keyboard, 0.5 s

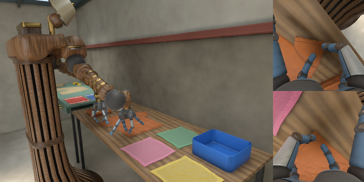R -88 600 1305, 0 100 0, -57 0 82, 29, tips 0 -25 179, 145 0 159, 0 24 178, -145 0 159. L -345 600 1540, 0 100 0, -82 0 -57, 34, tips 0 27 179, 145 0 158, 0 -26 179, -145 0 159. Base. Camera 649, -1 22 98, 100 4 0

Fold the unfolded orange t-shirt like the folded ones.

R> a1 f7 w2 index 0 0 -1 ring -1 0 -1 L> f6 w2
